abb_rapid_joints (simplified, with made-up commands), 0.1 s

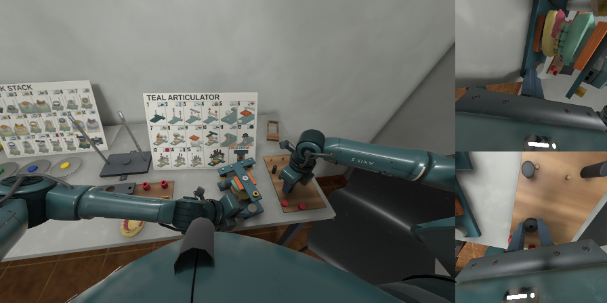R joints 58 61 -79 113 -111 80 -155, 389 -267 29, 0 0 -100, 46 -89 0, 26. L joints 64 25 -108 116 -157 35 -47, 320 -94 29, 20 -72 -67, 18 -64 74, 0. Torso joints 405. Base. Head -8 46. Camera 109 -11 534, 69 -10 -72, -14 -99 0
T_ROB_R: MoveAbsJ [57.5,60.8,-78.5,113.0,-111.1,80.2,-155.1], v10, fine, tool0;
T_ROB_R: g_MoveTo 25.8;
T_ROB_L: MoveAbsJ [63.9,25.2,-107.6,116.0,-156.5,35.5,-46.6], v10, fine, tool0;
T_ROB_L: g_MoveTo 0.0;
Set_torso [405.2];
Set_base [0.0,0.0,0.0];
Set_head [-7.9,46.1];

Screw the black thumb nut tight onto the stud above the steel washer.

T_ROB_R: MoveAbsJ [61.6,60.6,-76.2,116.3,-107.2,85.8,-154.9], v300, fine, tool0;
T_ROB_R: g_MoveTo 0.2;
T_ROB_L: MoveAbsJ [63.9,25.1,-107.7,115.7,-156.4,35.5,-46.6], v20, fine, tool0;
Set_base [0.2,0.0,0.0];
